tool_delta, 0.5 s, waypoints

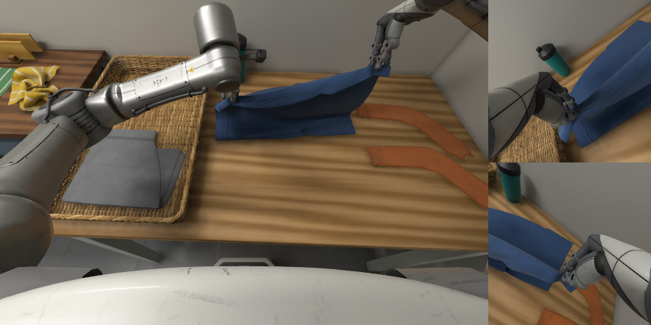R 344 329 506, 0 97 -26, 1 26 97, 0, tips 17 40 135, 26 54 136, 10 56 136, -11 52 132. L -34 424 491, 1 99 -13, 0 -13 -99, 0, tips 17 -42 134, 26 -58 136, 6 -58 136, -11 -51 131. Base. Head 0 58. Camera 1346, 0 85 52, 100 0 0

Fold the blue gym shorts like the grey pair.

R501447475495500500500t506544476i493475487m496487492r500500500 L500518484502500500500t505462478i494526487m499514492r500500500 B500500500
